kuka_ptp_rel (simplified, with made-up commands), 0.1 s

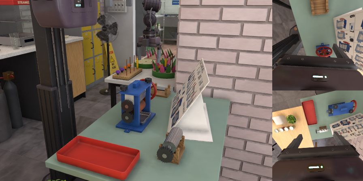R joints 151 33 -137 98 -78 46 139, 480 -240 549, 0 0 -100, 0 100 0, 110. L joints 93 63 -110 125 -74 -9 54, 359 243 257, 0 0 -100, 99 -12 0, 110. Torso joints 919. Base. Camera 908 -932 552, -44 83 -35, 88 47 0

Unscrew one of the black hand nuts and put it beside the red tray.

R: PTP_REL {A1 -0.50, A2 0.45, A3 0.56, A4 1.11, A5 0.56, A6 -0.76, A7 0.85}
R: GRIP(70.0)
